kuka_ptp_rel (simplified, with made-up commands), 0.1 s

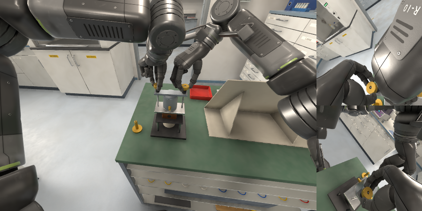R joints 105 1 -66 47 118 -103 -66, 490 51 236, 0 -1 -100, -56 83 0, 22, tips 17 28 124, 24 64 125, 6 65 125, -10 43 56, -22 42 51. L joints 142 28 -114 105 94 -93 105, 473 150 237, 0 0 -100, -78 -62 -1, 22, tips 13 -27 124, 24 -64 125, 6 -64 125, -10 -43 56, -22 -42 51. Torso joints 247. Base. Head 18 37. Camera 116 27 464, 71 24 -66, 30 -95 -2

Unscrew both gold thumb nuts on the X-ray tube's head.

R: PTP_REL {A1 -0.44, A2 1.52, A3 0.14, A4 2.89, A5 -0.52, A6 2.31, A7 3.84}
R: GRIP(23.3)
L: PTP_REL {A1 -0.15, A2 1.30, A3 0.57, A4 0.95, A5 -0.73, A6 1.29, A7 -2.71}
L: GRIP(23.5)
L: SET_middle({middle_x 0.0, middle_y -0.9, middle_z 0.1})
